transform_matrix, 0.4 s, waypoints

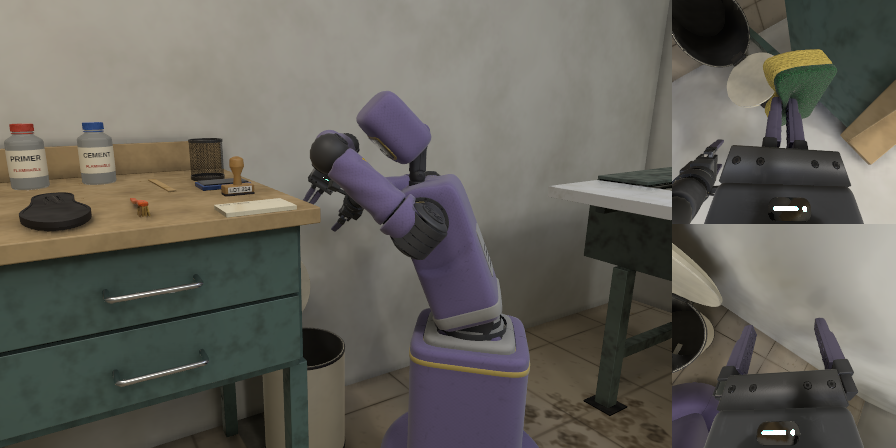R 423 -346 682, 60 -48 -64, -8 -83 55, 68. L 425 -58 791, 55 12 -82, 76 34 56, 6. Camera 7 1115 1044, 27 -93 -24, -96 -28 0
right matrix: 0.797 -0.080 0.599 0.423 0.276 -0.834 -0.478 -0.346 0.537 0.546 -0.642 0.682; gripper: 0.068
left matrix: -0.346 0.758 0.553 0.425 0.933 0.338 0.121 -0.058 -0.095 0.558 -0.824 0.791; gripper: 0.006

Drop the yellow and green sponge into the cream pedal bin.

right matrix: 0.797 -0.080 0.599 0.423 0.276 -0.834 -0.478 -0.346 0.538 0.546 -0.642 0.682
left matrix: -0.342 0.795 0.501 0.435 0.930 0.362 0.060 -0.104 -0.134 0.487 -0.863 0.656; gripper: 0.000
